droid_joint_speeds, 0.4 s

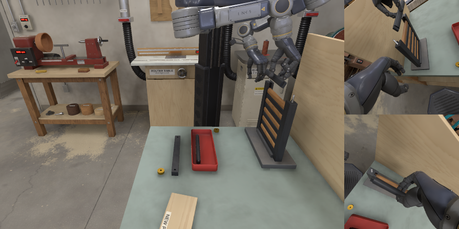R joints 39 94 -81 95 93 -81 2, 465 -118 335, -17 -28 -94, 55 77 -33, 12, tips 15 33 125, 23 59 126, 6 61 125, -10 42 56, -22 42 51. L joints -14 106 -115 132 65 -92 149, 255 3 247, -1 0 -100, -100 0 1, 33, tips 15 -23 124, 23 -71 125, 6 -70 125, -10 -41 66, -22 -39 59. Torso joints 690. Base. Camera 973 -790 578, -80 37 -47, 44 90 -3

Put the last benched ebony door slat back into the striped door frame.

[-0.24, -0.10, -0.13, -0.21, -0.08, 0.08, -0.12, 1.00, 0.000, 0.000, 0.000, 0.000, 0.000, 0.000, 0.000, 0.000, 0.000, 0.000, 0.000, 0.000, 0.000, 0.000, 0.000, 0.00, 0.00, 0.00, 0.00, 0.00, 0.00, 0.00, 0.65, 0.000, 0.000, 0.000, 0.000, 0.000, 0.000, 0.000, 0.000, 0.000, 0.000, 0.000, 0.000, 0.000, 0.000, 0.000, 0.000, 0.000, 0.000, 0.000]
